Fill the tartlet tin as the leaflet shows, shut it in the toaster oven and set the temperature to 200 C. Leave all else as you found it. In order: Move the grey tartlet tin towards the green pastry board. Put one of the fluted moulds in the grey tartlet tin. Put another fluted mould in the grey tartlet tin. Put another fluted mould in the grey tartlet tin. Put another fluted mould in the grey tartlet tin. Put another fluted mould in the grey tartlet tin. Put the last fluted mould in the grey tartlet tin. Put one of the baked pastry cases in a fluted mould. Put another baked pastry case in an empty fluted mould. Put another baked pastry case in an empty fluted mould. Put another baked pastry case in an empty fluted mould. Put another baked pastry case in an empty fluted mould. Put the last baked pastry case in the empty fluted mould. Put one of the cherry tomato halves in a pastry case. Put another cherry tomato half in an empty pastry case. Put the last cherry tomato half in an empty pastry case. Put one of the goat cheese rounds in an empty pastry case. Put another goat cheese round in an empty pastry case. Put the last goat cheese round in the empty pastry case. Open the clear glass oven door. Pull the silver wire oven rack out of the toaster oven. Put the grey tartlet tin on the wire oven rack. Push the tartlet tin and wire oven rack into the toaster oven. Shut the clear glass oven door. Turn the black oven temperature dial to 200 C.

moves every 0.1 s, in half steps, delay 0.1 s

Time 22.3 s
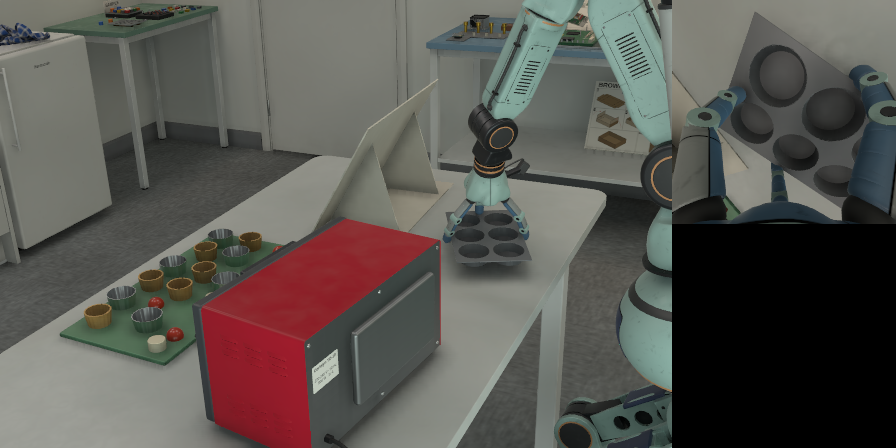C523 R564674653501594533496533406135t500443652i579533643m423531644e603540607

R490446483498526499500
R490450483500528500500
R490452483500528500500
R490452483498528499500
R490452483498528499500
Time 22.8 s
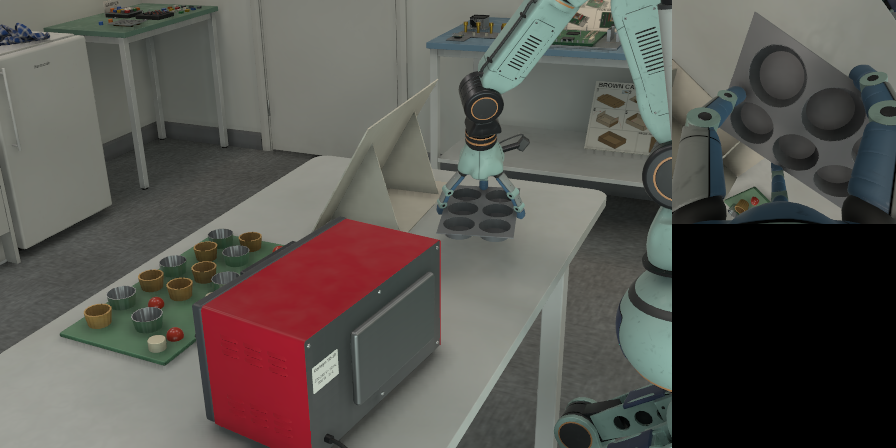C523 R561659648509594532473533410134t500443652i579533643m423531644e610537602

R491456485500524500500
R494462487500520500500
R497474492498514499500
R497488497498506499500
R498496499500502500500
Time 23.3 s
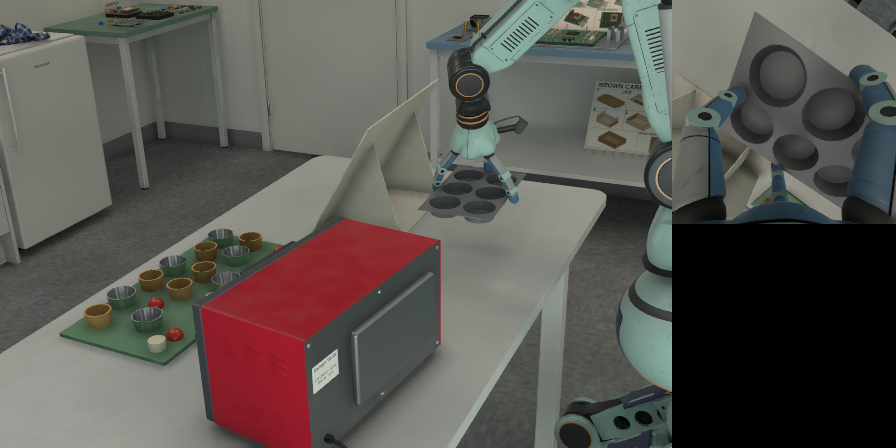C523 R560650645515594529457533416134t500443652i579533643m423531644e613536600

R498496499499502502500
hold
hold
R500500500
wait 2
B500499500
B499496500
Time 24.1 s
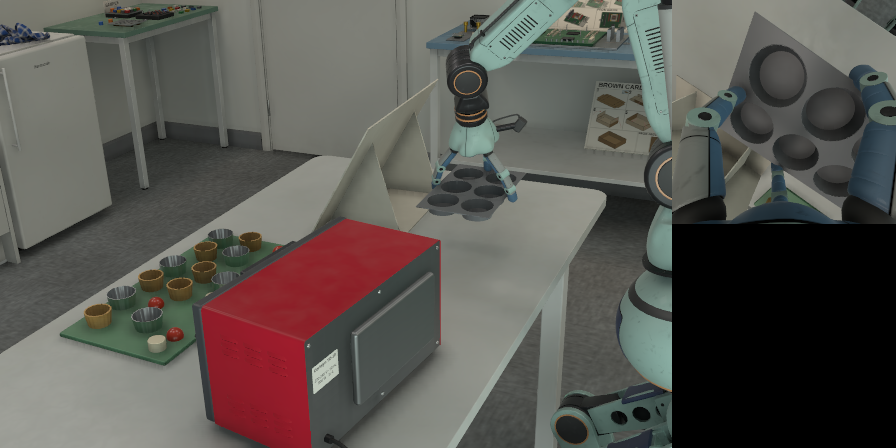C523 R560649645515595529456532416134t500443652i579533643m423531644e613536600

B498493500
B497491500
B497489499
B496486499
B495483499
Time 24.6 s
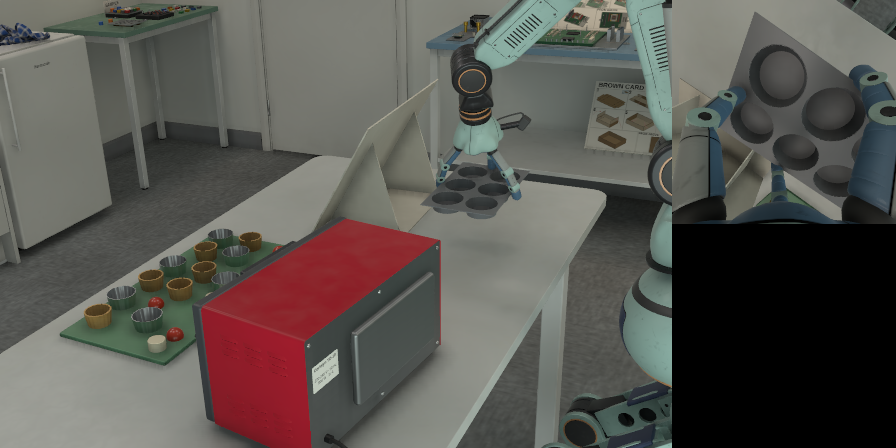C523 R563649649515595529456533417134t500443652i579533643m423531644e617536604

B495481500
B494479500
B494477499
B493474499
B492472499
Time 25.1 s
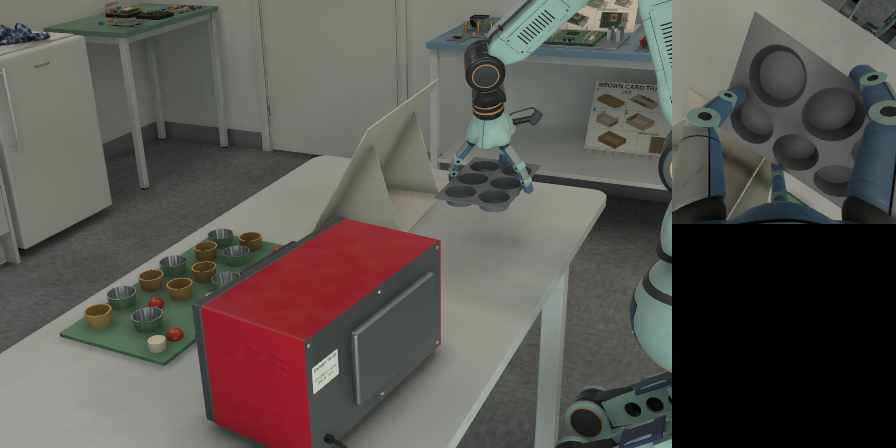C523 R572649658515595529455533417134t500443652i579533643m423531644e625536614

B492471499
B491469499
B491467499
B491466499
B490465498
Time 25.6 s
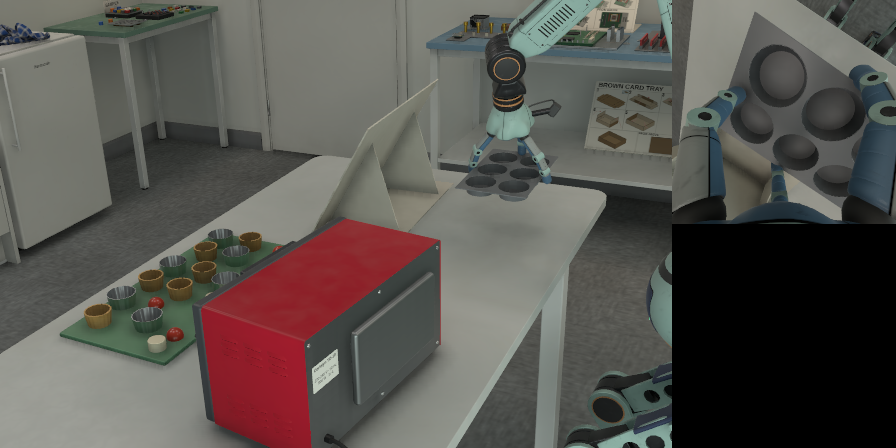C523 R584649670515595529455532417134t500443652i579533643m423531644e638536627

B490463498
B490463499
B489461499
B489461499
B489461499
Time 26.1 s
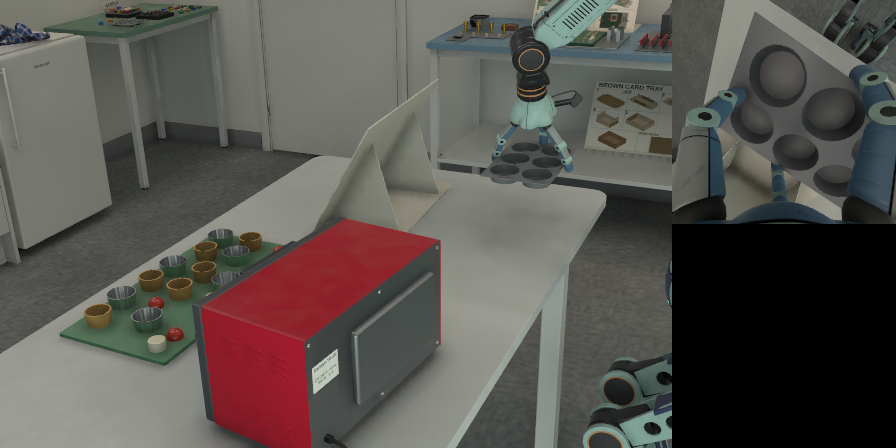C523 R599649686515595529455532417134t500443652i579533643m423531644e653536642

B489461499
B489460498
B489460498
B489460498
B489461499
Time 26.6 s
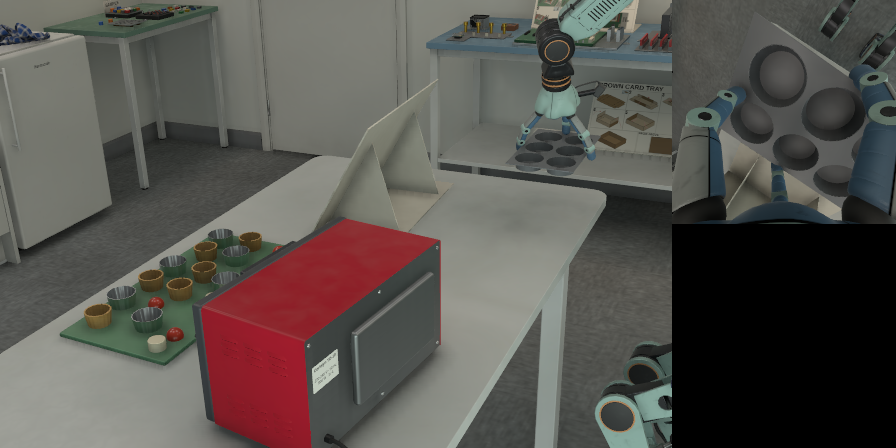C523 R615649702515595528454532417134t500443652i579533643m423531644e669536658

B489462499
B490462499
B490463499
B490465499
B490466498
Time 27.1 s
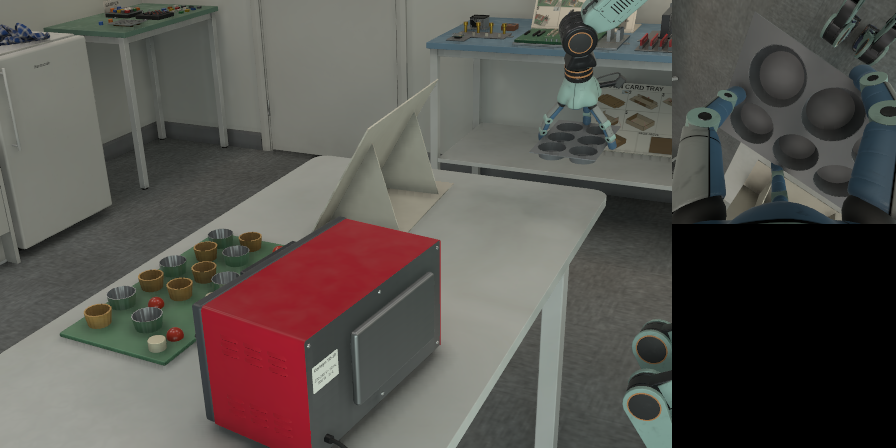C523 R630650718516595528454532417134t500443652i579533643m423531644e684536674

B491468499
B492469499
B492471499
B492472499
B493475499
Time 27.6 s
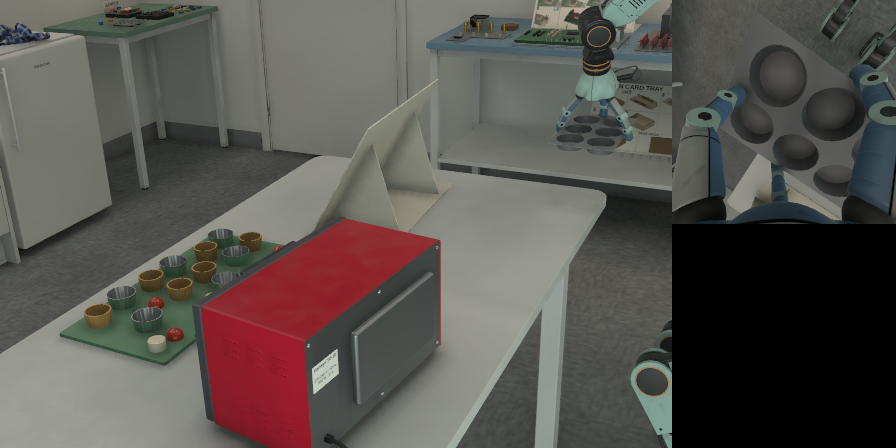C523 R643649730516595528453532418134t500443652i579533643m423531644e696536686

B494477499
B494479499
B495481499
B496484500
B496486500
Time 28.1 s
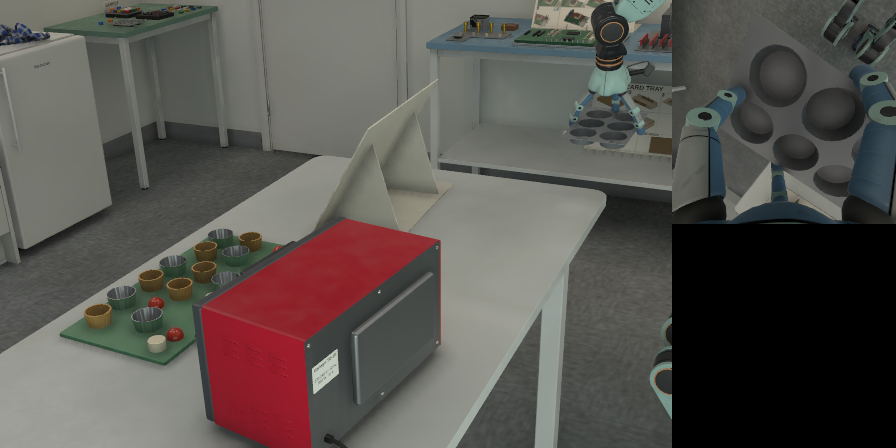C523 R652649739516595528453532418134t500443652i579533643m423531644e704536694

B497489500
B497491499
B498494499
B499497500
hold
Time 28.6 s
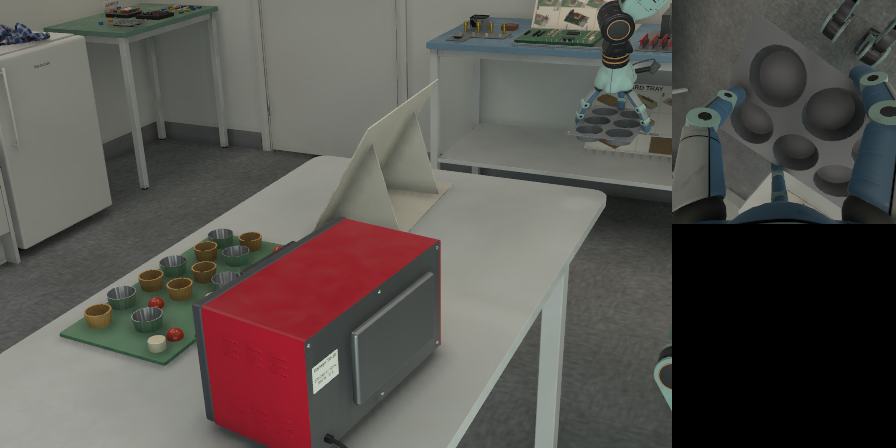C523 R656649743516595528453532418134t500443652i579533643m423531644e708536697

hold
hold
hold
hold
B501499501
B502498502
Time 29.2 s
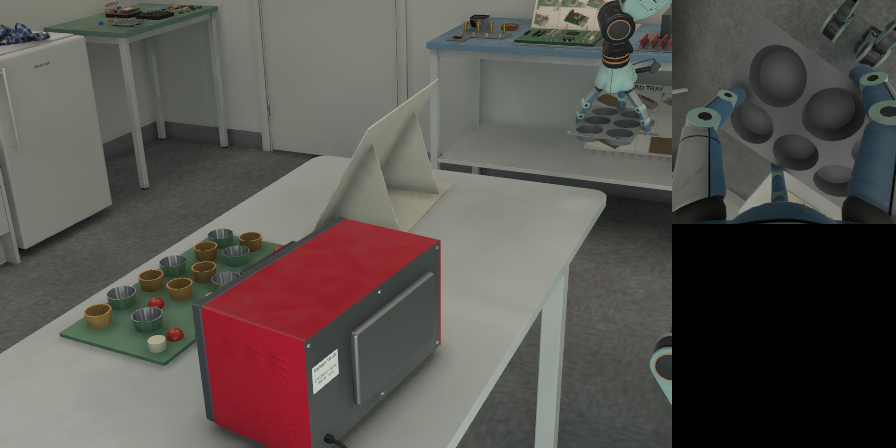C523 R656649743516595528453532418134t500443652i579533643m423531644e708536697

B503496503
B504495504
B505494505
B506492506
B507491507
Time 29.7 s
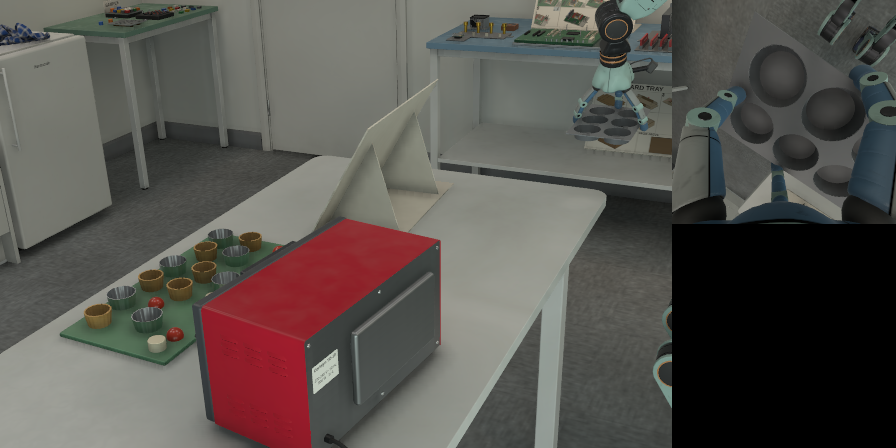C523 R654649745515595529455533417134t500443652i579533643m423531644e707536701

B508490508
B509489510
B510487511
B511486512
B513485512
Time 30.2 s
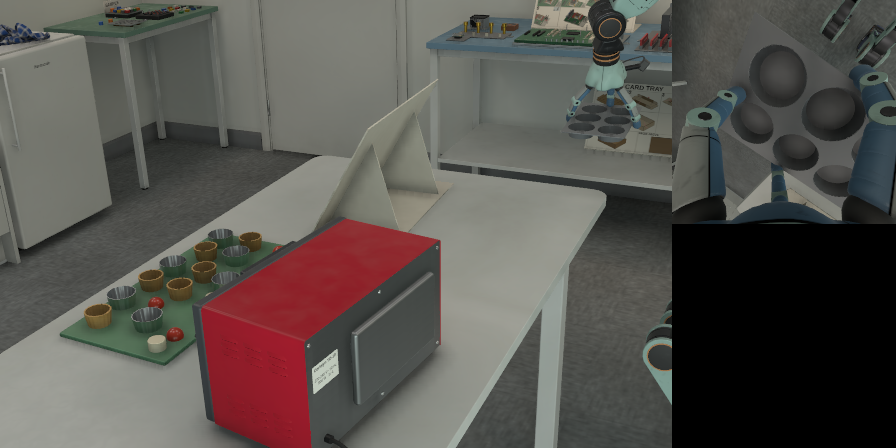C523 R651649751514595529458532415134t500443652i579533643m423531644e705536708

B514484513
B514482515
B515481516
B516480516
B518479517
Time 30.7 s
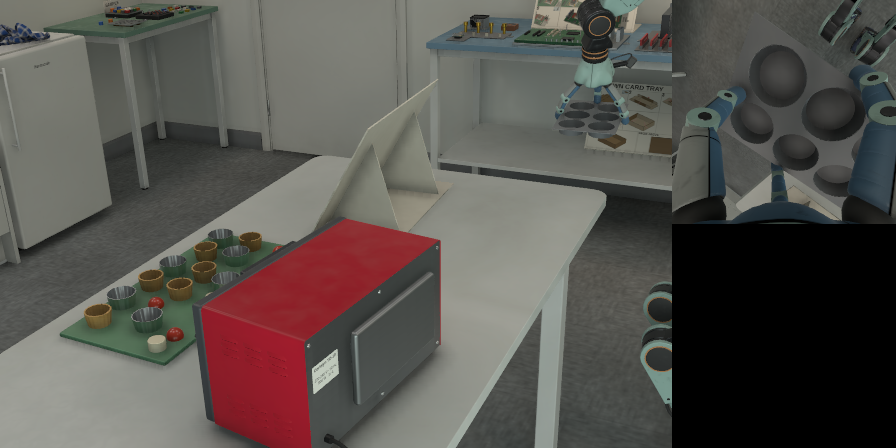C523 R645649760513595530463532413134t500443652i579533643m423531644e702536720

B518478518
B519477520
B520476521
B521474521
B522474521
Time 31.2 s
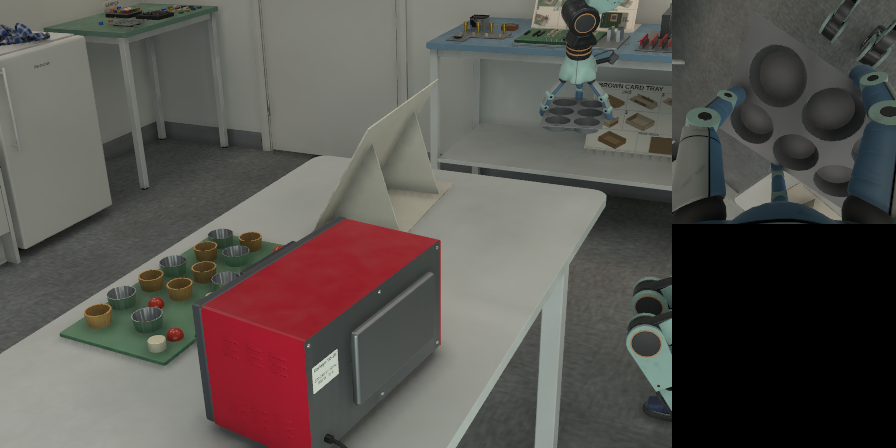C523 R637649770510595531469533411134t500443652i579533643m423531644e696536735

B522473522
B523472523
B524471524
B526470526
B526469526
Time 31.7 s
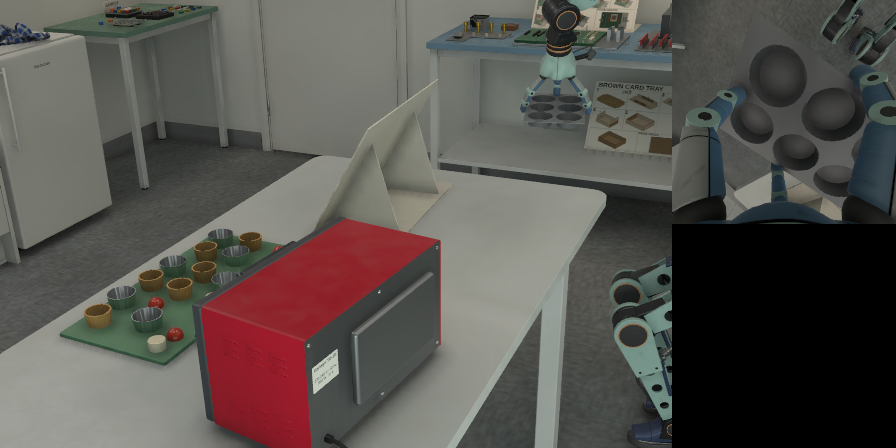C523 R625649783507595532478532408134t500443652i579533643m423531644e688536752

B526469526
B527468527
B528467528
B528466529
B528466529
